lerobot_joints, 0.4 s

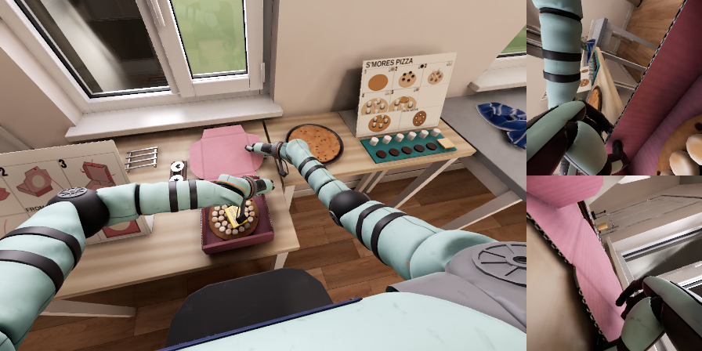R joints 40 10 -8 42 99 -45 -95, 633 -101 874, 55 23 -80, 31 84 45, 24, tips 14 14 91, 14 65 92, 5 36 63. L joints 62 22 -86 91 35 -44 32, 434 -91 901, 42 -1 -91, -17 98 -9, 0, tips 15 -32 91, 16 -46 92, 5 -38 53. Torso joints 358. Base. Head -12 52. Camera 82 -16 1480, 58 -13 -81, -21 -98 1
{"right_j1.pos": 40.4, "right_j2.pos": 9.9, "right_j3.pos": -8.4, "right_j4.pos": 41.8, "right_j5.pos": 98.7, "right_j6.pos": -44.5, "right_j7.pos": -95.4, "right_grip.pos": 30, "right_thumb_x.pos": 13.8, "right_thumb_y.pos": 13.9, "right_thumb_z.pos": 91.0, "right_index_x.pos": 13.6, "right_index_y.pos": 64.9, "right_index_z.pos": 91.5, "right_middle_x.pos": 5.3, "right_middle_y.pos": 36.4, "right_middle_z.pos": 62.5, "left_j1.pos": 62.3, "left_j2.pos": 22.5, "left_j3.pos": -85.9, "left_j4.pos": 91.2, "left_j5.pos": 34.7, "left_j6.pos": -43.6, "left_j7.pos": 32.0, "left_grip.pos": 0, "left_thumb_x.pos": 14.7, "left_thumb_y.pos": -31.8, "left_thumb_z.pos": 90.6, "left_index_x.pos": 15.8, "left_index_y.pos": -45.9, "left_index_z.pos": 91.6, "left_middle_x.pos": 5.0, "left_middle_y.pos": -37.9, "left_middle_z.pos": 53.2, "t1.pos": 358.3, "forward.pos": 0.0, "left.pos": 0.0, "turn_left.pos": 0.0, "pan.pos": -12.0, "tilt.pos": 52.1}

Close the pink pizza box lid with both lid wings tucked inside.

{"right_j1.pos": 40.5, "right_j2.pos": 9.8, "right_j3.pos": -8.1, "right_j4.pos": 41.4, "right_j5.pos": 98.9, "right_j6.pos": -44.6, "right_j7.pos": -95.9, "right_grip.pos": 30, "right_thumb_x.pos": 14.8, "right_thumb_y.pos": 14.1, "right_thumb_z.pos": 90.5, "right_index_x.pos": 13.6, "right_index_y.pos": 64.9, "right_index_z.pos": 91.6, "right_middle_x.pos": 5.3, "right_middle_y.pos": 36.4, "right_middle_z.pos": 62.3, "left_j1.pos": 65.6, "left_j2.pos": 24.7, "left_j3.pos": -86.0, "left_j4.pos": 94.8, "left_j5.pos": 37.6, "left_j6.pos": -45.5, "left_j7.pos": 33.7, "left_grip.pos": 16, "left_thumb_x.pos": 14.1, "left_thumb_y.pos": -19.8, "left_thumb_z.pos": 90.5, "left_index_x.pos": 14.3, "left_index_y.pos": -58.2, "left_index_z.pos": 91.6, "left_middle_x.pos": 5.0, "left_middle_y.pos": -37.4, "left_middle_z.pos": 57.2, "t1.pos": 358.8, "forward.pos": 0.0, "left.pos": -0.1, "turn_left.pos": 0.0, "pan.pos": -12.0, "tilt.pos": 52.1}
